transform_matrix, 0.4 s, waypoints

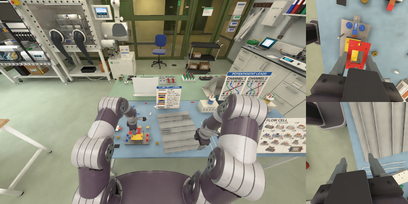R 335 -316 174, 1 0 -100, 100 0 1, 64. L 475 143 120, 2 0 -100, 100 0 2, 55. Base. Camera 25 -2 868, 72 -1 -69, -1 -100 0
right matrix: -0.001 1.000 0.006 0.335 1.000 0.001 -0.002 -0.316 -0.002 0.006 -1.000 0.174; gripper: 0.064
left matrix: 0.000 1.000 0.016 0.475 1.000 0.000 0.004 0.143 0.004 0.016 -1.000 0.120; gripper: 0.055
base: 0.000 0.000 0.000

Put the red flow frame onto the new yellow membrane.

right matrix: 0.002 1.000 0.009 0.335 1.000 -0.002 0.008 -0.316 0.008 0.009 -1.000 0.173
left matrix: -0.009 1.000 0.008 0.456 1.000 0.008 0.004 0.130 0.004 0.008 -1.000 0.091; gripper: 0.052
